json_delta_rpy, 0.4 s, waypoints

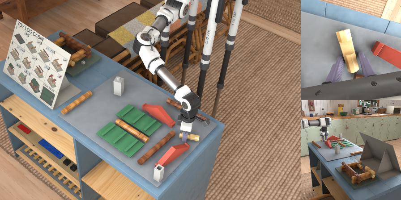R 660 437 25, -2 0 -100, 86 50 -2, 38. Base. Camera 1653 1036 1360, -55 -46 -70, -67 74 5

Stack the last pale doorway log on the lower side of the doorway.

{"arm": {"position": {"x": -0.1, "y": 0.1, "z": -0.3}, "rotation": {"roll": -0.1, "pitch": 0.1, "yaw": -0.1}, "grip": 0.00}}
